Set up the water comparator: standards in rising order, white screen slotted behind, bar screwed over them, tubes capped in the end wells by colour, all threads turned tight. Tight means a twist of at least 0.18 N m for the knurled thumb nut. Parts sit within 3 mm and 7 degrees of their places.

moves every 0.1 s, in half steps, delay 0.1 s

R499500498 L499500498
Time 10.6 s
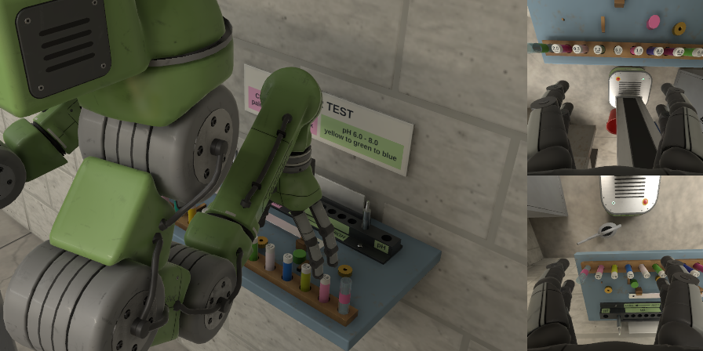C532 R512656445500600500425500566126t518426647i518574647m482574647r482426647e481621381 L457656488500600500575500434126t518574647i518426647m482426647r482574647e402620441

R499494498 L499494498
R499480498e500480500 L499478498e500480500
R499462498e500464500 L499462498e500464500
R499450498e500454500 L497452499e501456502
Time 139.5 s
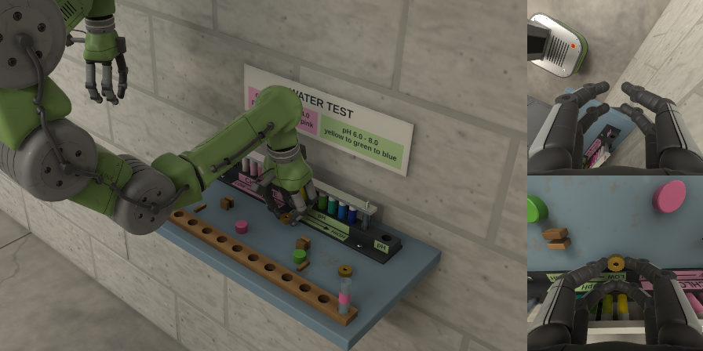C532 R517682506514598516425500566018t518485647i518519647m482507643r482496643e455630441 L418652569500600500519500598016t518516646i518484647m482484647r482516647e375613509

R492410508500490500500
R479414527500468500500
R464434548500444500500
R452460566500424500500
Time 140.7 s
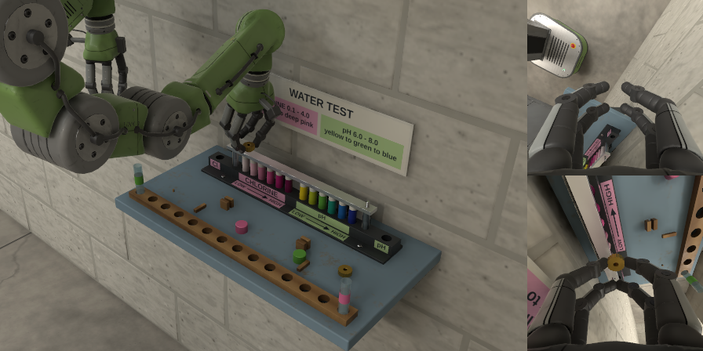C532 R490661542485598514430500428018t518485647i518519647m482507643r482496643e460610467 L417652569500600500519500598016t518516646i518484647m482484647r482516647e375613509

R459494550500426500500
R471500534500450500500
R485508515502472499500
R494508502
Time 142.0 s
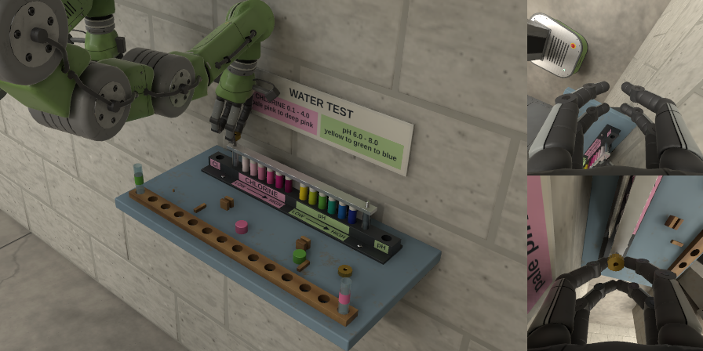C532 R483664550481598507464500407017t518485647i518518647m482507643r482496643e460602476 L417652569500600500519500598016t518516646i518484647m482484647r482516647e375613509

R499510498500508500500 L499498498
R501506502495546493500t500518492i500473488m500486493r500513493
R505502507493590488500
R508502509487614486500
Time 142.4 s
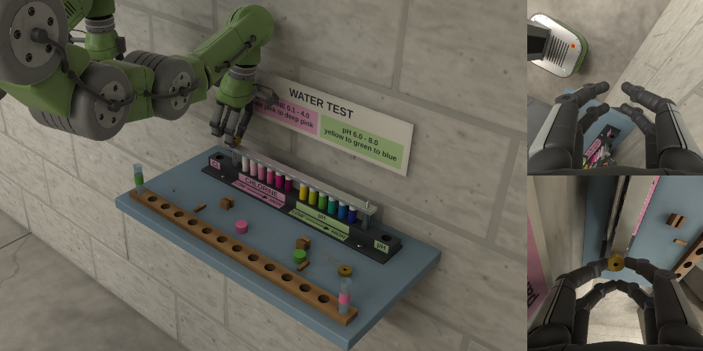C532 R484666551485599509445499417017t518485647i518518647m482507643r482496643e458605475 L417652569500600500519500598016t518516646i518484647m482484647r482516647e375613509

R510502509484618489500
R513502505482618493500
R516502502482620495500
R516502497488620498500
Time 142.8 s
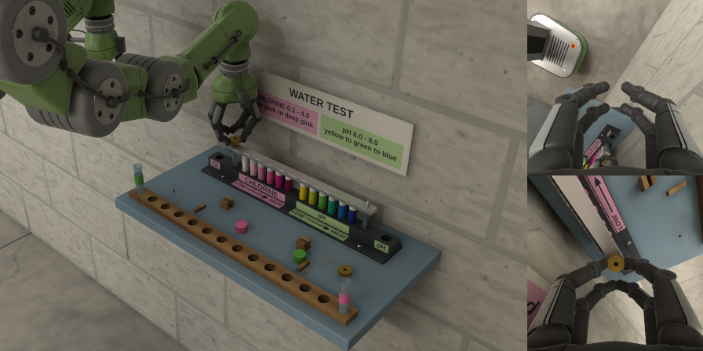C532 R487666553499600503401499486017t518485647i518518647m482507643r482496643e457602480 L417652569500600500519500598016t518516646i518484647m482484647r482516647e375613509

R517500493496620500500
R514498487500620500500
R513498484500620500500
R510500483500618500500
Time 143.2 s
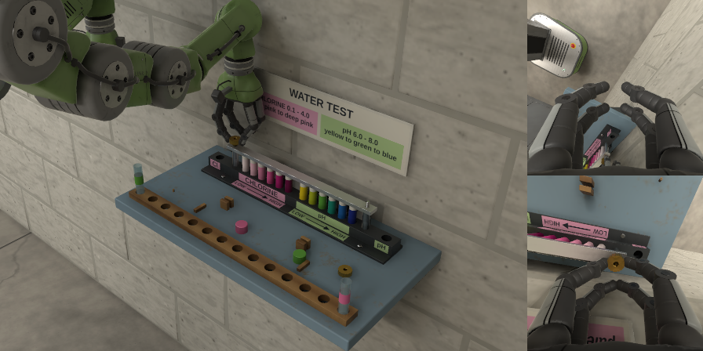C532 R490667551500600500425500566017t518485647i518518647m482507643r482496643e459602480 L417652569500600500519500598016t518516646i518484647m482484647r482516647e375613509

R507500482500620500500
R502498480502618499500
R498500479502618499500
R494500481500618500500
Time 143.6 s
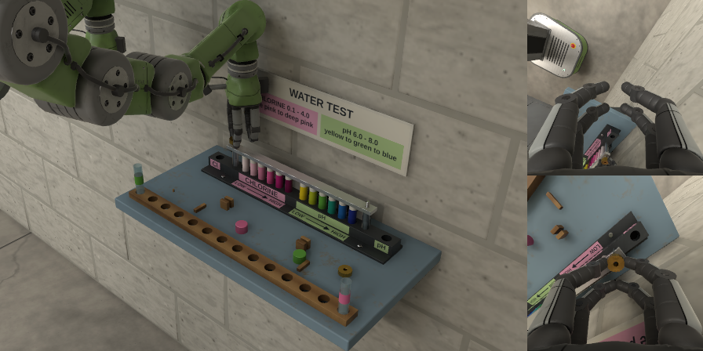C532 R491667548500600500500500600017t518485647i518518647m482507643r482496643e458607477 L417652569500600500519500598016t518516646i518484647m482484647r482516647e375613509

R492500482500620500500
R488500483500620500500
R486498487500610500500i499474488m500487493
R490500491500572500500
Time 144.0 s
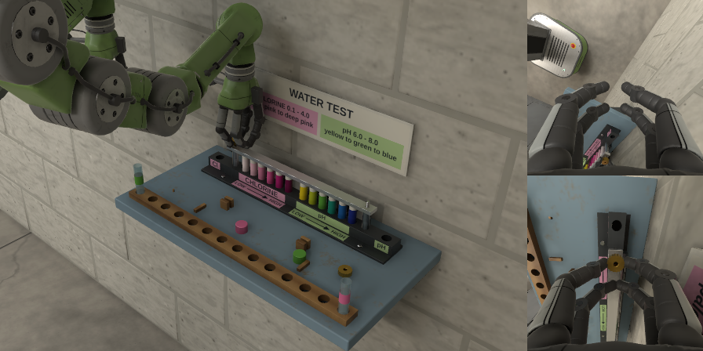C532 R490667545500600500575500566017t518485647i518518647m482507643r482496643e457611474 L417652569500600500519500598016t518516646i518484647m482484647r482516647e375613509

hold
hold
R499498498500500500500
hold
Rt501513495i499480492m500490495r500510495
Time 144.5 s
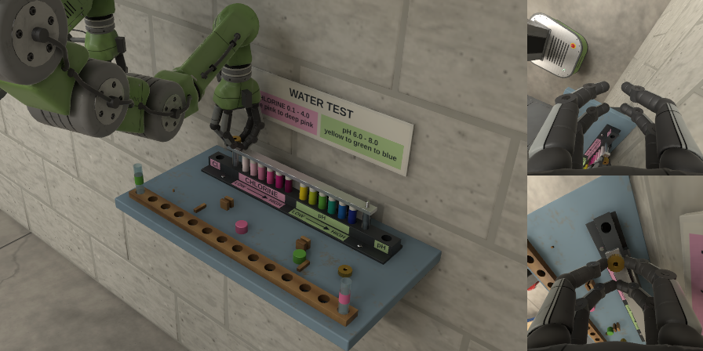C532 R489667544500600500587500548017t518485647i518518647m482507643r482496643e457612474 L417652569500600500519500598016t518516646i518484647m482484647r482516647e375613509

Rt500505499i500493498m500496499r500503499
Rt500499500i500501500m500501500r500499500
R498498496i500501500m500501500r500499500
Rt500499500i500502500m500502500r500499500
Rt500498500i500502500m500502500r500498500
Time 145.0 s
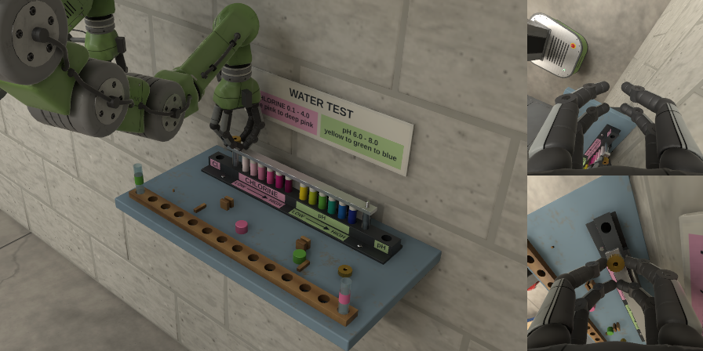C532 R489667544500600500587500549022t518483647i518521647m482509644r482494643e456612474 L417652569500600500519500598016t518516646i518484647m482484647r482516647e375613509

Rt500494500i500505500m500507501r500492501
Rt500490499i500510499m500514502r500482502
R501494497i500507499m500515502r500482502
R501482497i500503500m500512502r500486502
